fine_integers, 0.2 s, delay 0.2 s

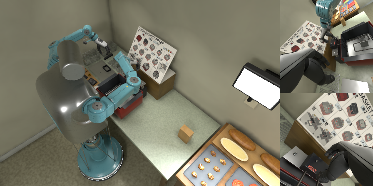R 541 64 1048, -1 -12 -99, 100 -4 0, 58, tips 15 10 124, 21 84 125, 4 83 125. L 442 319 1132, 0 0 -100, -64 77 -1, 34, tips 15 -22 125, 21 -71 126, 4 -71 125. Base. Camera -139 -799 2139, 41 47 -78, 75 -66 -1
54123,6360,104841,21997,21171,-1393,5849,1478,990,12437,2092,8370,12504,373,8308,12519,44189,31947,113190,-10707,29525,-81,3393,1453,-2218,12464,2126,-7098,12554,412,-7124,12487,0,0,0

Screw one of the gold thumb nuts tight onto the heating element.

54220,6418,105119,22001,21169,-1425,5856,1465,979,12408,2096,8349,12504,369,8288,12516,44195,31950,113181,-10708,29526,-78,3384,1465,-2196,12466,2123,-7104,12552,416,-7070,12487,-18,-13,0
